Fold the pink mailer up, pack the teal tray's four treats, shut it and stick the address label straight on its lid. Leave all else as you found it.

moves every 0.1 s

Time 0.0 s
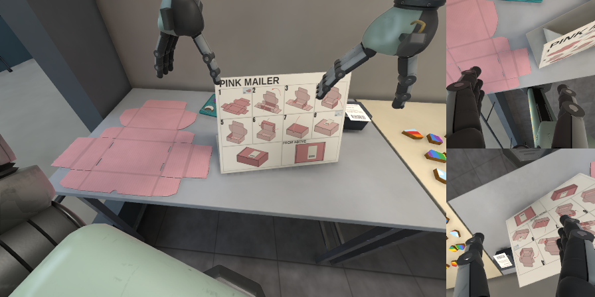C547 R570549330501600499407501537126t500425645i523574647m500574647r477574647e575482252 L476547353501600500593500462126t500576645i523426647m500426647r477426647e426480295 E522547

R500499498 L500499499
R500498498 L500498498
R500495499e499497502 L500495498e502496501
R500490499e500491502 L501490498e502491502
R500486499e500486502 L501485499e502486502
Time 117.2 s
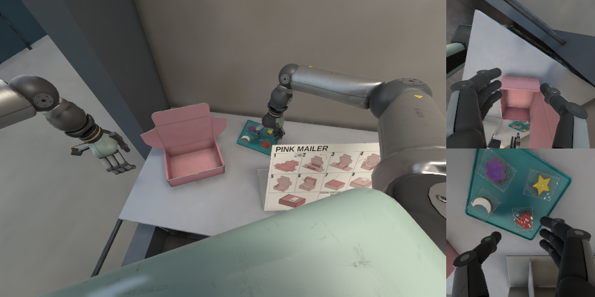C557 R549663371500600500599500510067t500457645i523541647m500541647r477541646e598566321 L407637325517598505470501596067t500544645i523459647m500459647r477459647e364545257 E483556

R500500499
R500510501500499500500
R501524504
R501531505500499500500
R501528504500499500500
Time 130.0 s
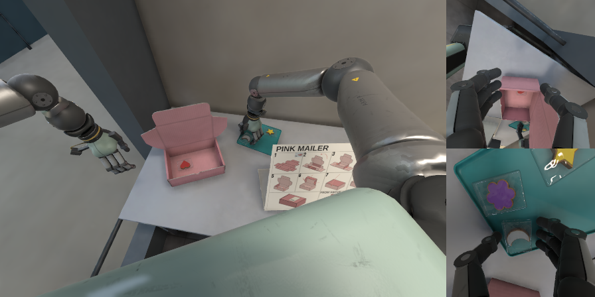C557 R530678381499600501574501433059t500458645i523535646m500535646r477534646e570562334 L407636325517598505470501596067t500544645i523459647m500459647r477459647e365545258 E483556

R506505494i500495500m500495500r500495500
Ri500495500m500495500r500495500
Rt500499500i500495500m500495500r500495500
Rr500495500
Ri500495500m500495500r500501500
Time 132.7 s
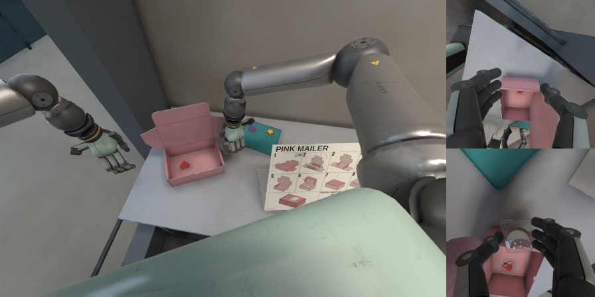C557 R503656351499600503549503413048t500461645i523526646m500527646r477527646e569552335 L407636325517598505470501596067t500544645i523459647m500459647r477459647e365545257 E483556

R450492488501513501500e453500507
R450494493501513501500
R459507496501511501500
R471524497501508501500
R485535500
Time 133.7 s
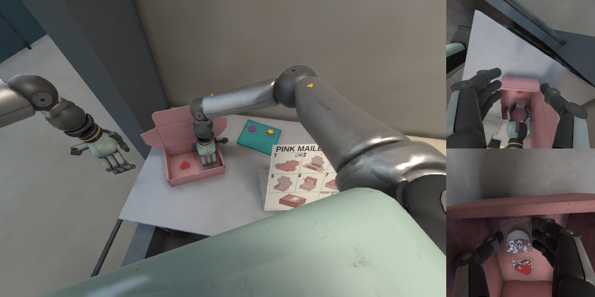C557 R478677348499600505529505405048t500461645i523526646m500527646r477527646e542567334 L407636325517598505470501596067t500544645i523459647m500459647r477459647e365545257 E483556

R501507500
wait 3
Rt500505500i500497500m500498500r500498500
Rt500501500i500499500m500499500r500499500
Rt500499500i500501500m500501500r500501500
Rm500501500r500501500
Rt500499500i500502500m500502500r500502500
Rt500499500i500502500m500502500r500502500
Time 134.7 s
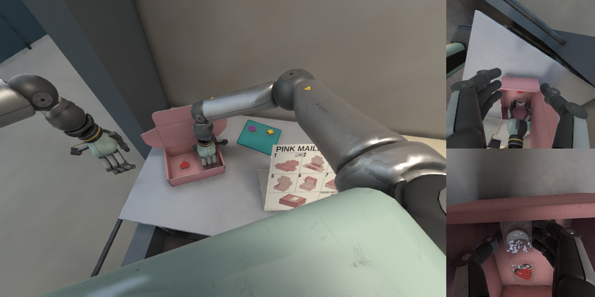C557 R478679348499600505529505405050t500459645i523527646m500527646r477527646e542568333 L407636325517598505470501596067t500544645i523459647m500459647r477459647e365545257 E483556

Rt500497500i500504500m500504500r500504500
Ri500505500m500505500r500505500
Rt500497499
Rt500497499i500504500m500504500r500504500
R501495499t500496499i500504500m500504500r500504500
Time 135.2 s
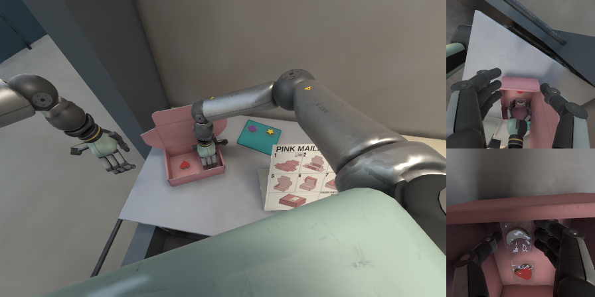C557 R478679348499600505529505405057t500457644i523531646m500531646r477531646e542568333 L407636325517598505470501596067t500544645i523459647m500459647r477459647e365545257 E483556

R501484499t500492500i500512500m500512500r500512500
R501470499t500495500i500510500m500510500r500510500
R501456498t500498501i500507501m500507501r500507501
R505451497500502500500e508471505
R514455498499506500500t500501500
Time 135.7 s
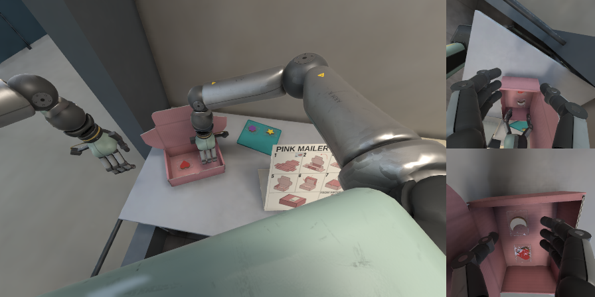C557 R478662348498600506528506404073t500452645i523542647m500542647r477542647e546558335 L407636325517598505470501596067t500544645i523459647m500459647r477459647e365545257 E483556

R525468499499510500500t500502500r500499500
R535486501499515500500t500503500m500499500
R540501504498517500500t500503501
R542508508498518500500t500504500
R541508513499518500500
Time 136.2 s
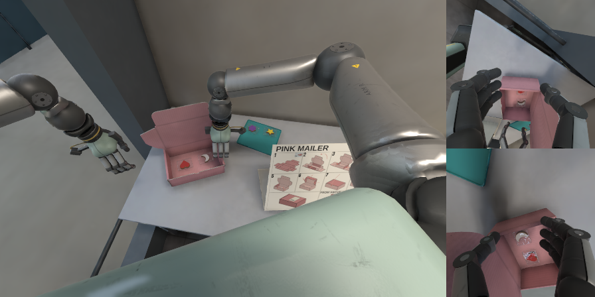C557 R496655350499600503502503400069t500455645i523542647m500542647r477542647e563555335 L407636325517598505470501596067t500544645i523459647m500459647r477459647e365545257 E483556

R541507522499518500500
R540506530499518500500
R537506536499516500500
R533506540499515500500e506500498
R530505542500513500500
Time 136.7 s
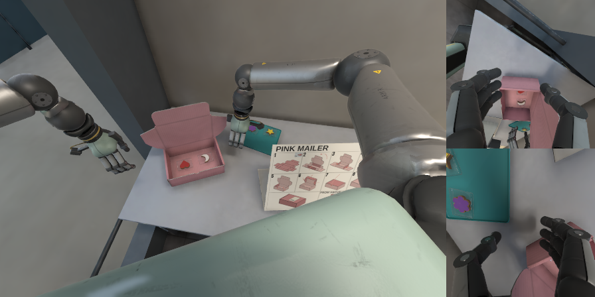C557 R516659367500600501470501405068t500456645i523542647m500542647r477542647e574557333 L407636325517598505470501596067t500544645i523459647m500459647r477459647e364545257 E483556

R529504544500513500500
R527504543500512501500
R527503544500512500500
R527504544500512500500
R524504538500511500500
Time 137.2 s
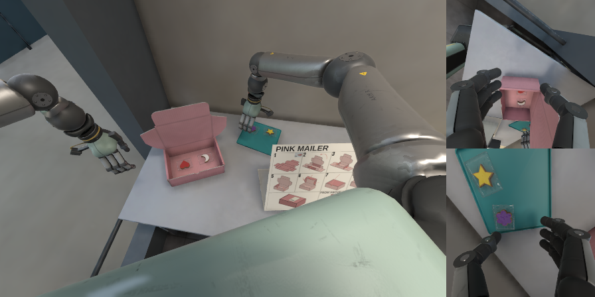C557 R531662392500600500449500414067t500456645i523542647m500542647r477542647e567559334 L407636325517598505470501596067t500544645i523459647m500459647r477459647e364545257 E483556

R514502521e475504502
hold
hold
hold
hold
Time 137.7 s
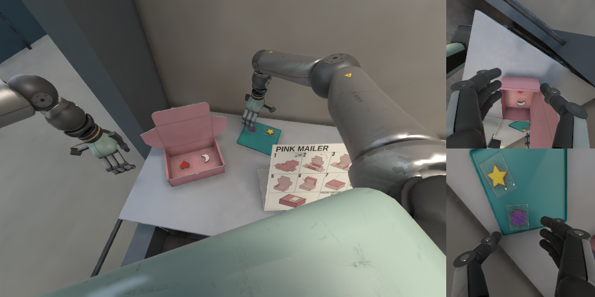C557 R534663397500600500445500417067t500456645i523542647m500542647r477542647e563560335 L407636325517598505470501596067t500544645i523459647m500459647r477459647e365545257 E483556

R501499499
hold
R500499498
hold
hold
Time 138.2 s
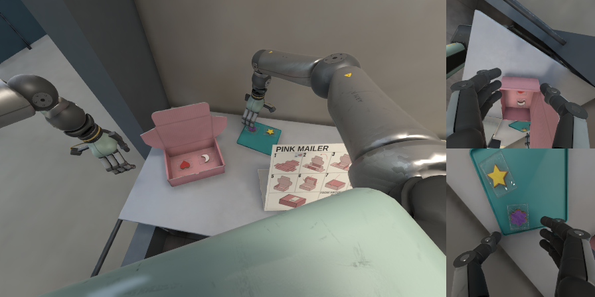C557 R534663397500600500445500417067t500456645i523542647m500542647r477542647e562560335 L407636325517598505470501596067t500544645i523459647m500459647r477459647e365545257 E483556

hold
hold
R504513496501500499500
R506528495503499498500
R507531495503499498500
R505525497503499499500
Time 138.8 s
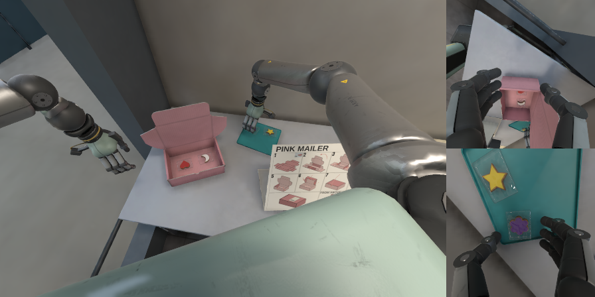C557 R536672396502600503445504416067t500456645i523542647m500542647r477542647e563565334 L407636325517598505470501596067t500544645i523459647m500459647r477459647e365545257 E483556

R502519497
R501513498
R500507498
hold
hold
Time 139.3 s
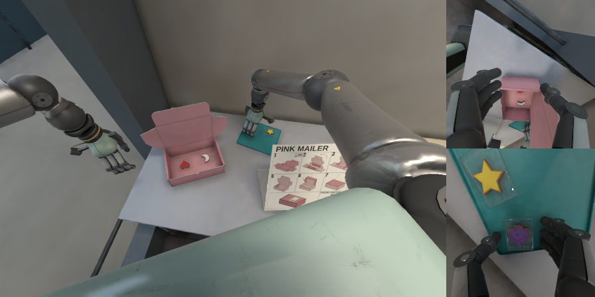C557 R537679396503600504446505416067t500456645i523542647m500541647r477542647e562569333 L407636325517598505470501596067t500544645i523459647m500459647r477459647e365545257 E483556

hold
R501502498497500501500t500504500i500497500m500497500r500497500
R500503498495500503500t500505500i500495500m500495500r500495500
R499502497496500503500t500505500r500495500
R499501496t500505500i500495500m500495500r500495500
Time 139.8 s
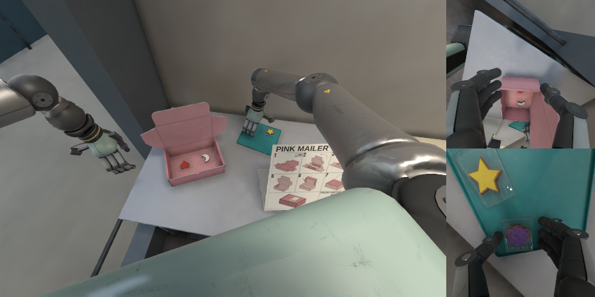C557 R536679396499600499446499416060t500460645i523538647m500538647r477537647e557571333 L407636325517598505470501596067t500544645i523459647m500459647r477459647e365545257 E483556

R499501495t500505500i500495500m500495500r500495500
R499501495i500495500m500495500r500495500
R499501495t500505500i500495500m500495500r500495500
R499501495t500505500i500495500m500495500r500495500
Rt500505500i500495500m500495500r500495500
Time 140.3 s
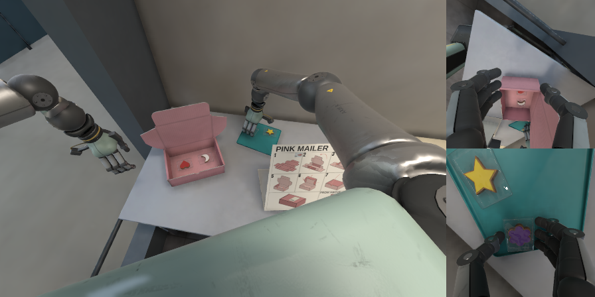C557 R535679395499600499446499416051t500463645i523532647m500532647r477531647e558571333 L407636325517598505470501596067t500544645i523459647m500459647r477459647e365545257 E483556

Rt500505500i500495500m500495500r500495500
R501501497t500500501i500495500m500495500r500499500
Rt500504500i500499500m500499500r500498500
Rt500508499i500498499m500498499r500497499
R501499497t500511498i500497499m500497499r500495499
R501496497i500496499m500496499
R501484497t500511498i500495499m500495499r500495499
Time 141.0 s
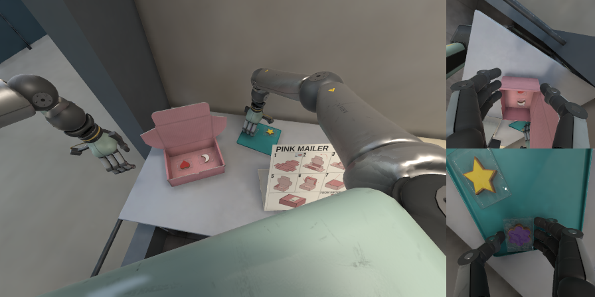C557 R535679394499600499446499416048t500464645i523531647m500530647r477529647e559570333 L407636325517598505470501596067t500544645i523459647m500459647r477459647e365545257 E483556

R500471497
R495461492500499500500
R489458484500497500500
R480465473501494500500
R472478463500491500500e513484499
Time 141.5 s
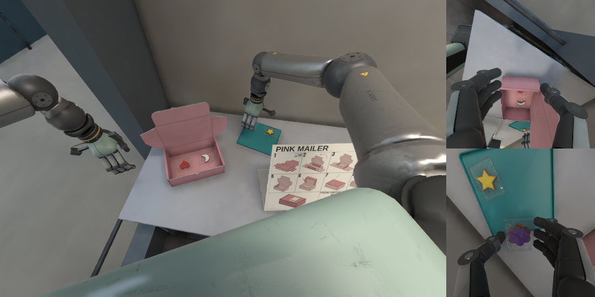C557 R530661388499600500450500413048t500465645i523530647m500530647r477529647e571558333 L407636325517598505470501596067t500544645i523459647m500459647r477459647e365545257 E483556

R467485459500490500500
R466486459500490500500
R466487459500489500500
R466487459501489500500
R466488460501490500500
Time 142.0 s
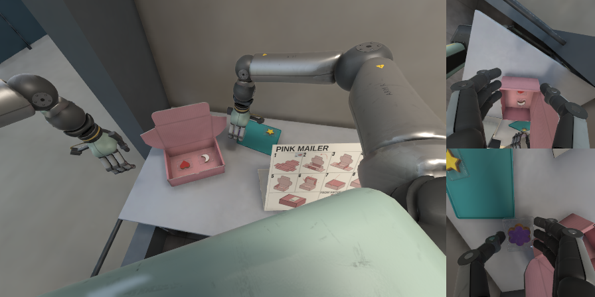C557 R514654369499600501466500406048t500465645i523530647m500530647r477529647e573554333 L407636325517598505470501596067t500544645i523459647m500459647r477459647e365545257 E483556

R465489461500490500500e480490505
R462490463500488500500
R459492466501487499500e465489505
R455494471501487499500e458494505
R452496475500486500500e455497503
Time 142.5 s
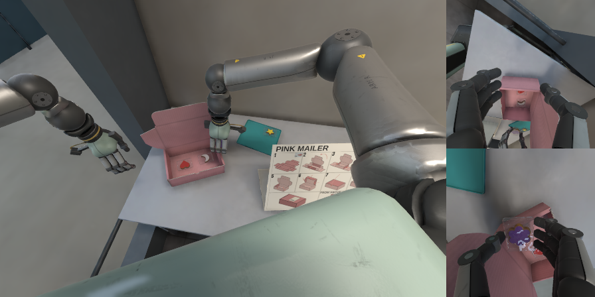C557 R491649348500600503490503401048t500465645i523530647m500530647r477529647e558549336 L407636325517598505470501596067t500544645i523459647m500459647r477459647e365545257 E483556

R451500480500485500500
R450502486501485500500
R449504489501485501500e448497494
R449506492501484501500e446493490
R454513494502485500500
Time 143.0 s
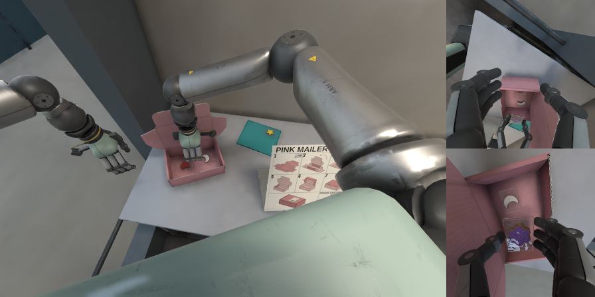C557 R463652340499600504518504402048t500465645i523530647m500530647r477529647e531548333 L407637325517598505470501596067t500544645i523459647m500459647r477459647e365545257 E483556

R462523495502488500500
R477532499501493501500
R492539502
R500538502
R502532501
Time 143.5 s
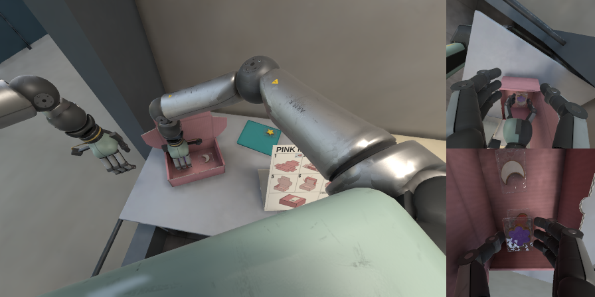C557 R452669340499600505530505405048t500465645i523530647m500530647r477529647e517559328 L407637325517598505470501596067t500544645i523459647m500459647r477459647e365545257 E483556

R501524500
R501517499
R501508499
hold
hold
